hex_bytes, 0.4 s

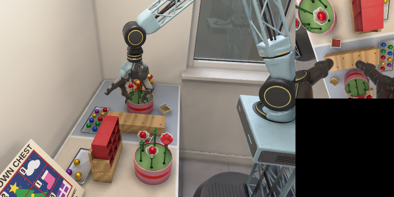R -51 515 805, 0 100 0, -94 0 35, 52, tips 0 -39 176, 30 124 157, 0 36 178, -30 122 159. Base. Camera 786, 0 54 84, 100 0 0

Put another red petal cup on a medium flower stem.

443C049447F67FAD58A7E800800800800800800800800800800800800800800800
